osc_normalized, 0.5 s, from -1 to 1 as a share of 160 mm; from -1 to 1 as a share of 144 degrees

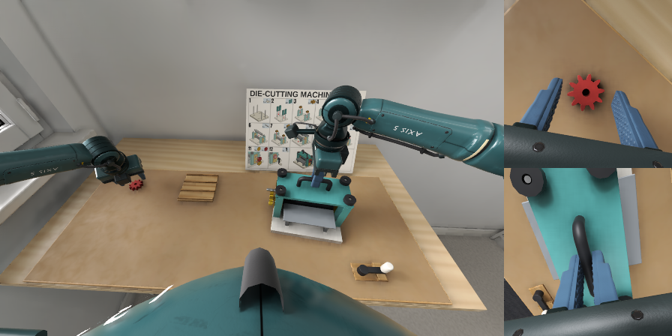R 447 -155 162, 0 -1 -100, 99 -14 0, 11. L 530 434 50, 36 22 -91, 48 -88 -2, 56. Base. Camera 110 2 539, 71 2 -71, 3 -100 0

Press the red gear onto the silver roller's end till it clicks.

[0.000, 0.000, 0.000, 0.000, 0.000, 0.000, 1.00, -0.005, 0.000, -0.137, 0.000, 0.000, -0.002, -0.02, 0.000, 0.000, 0.000]
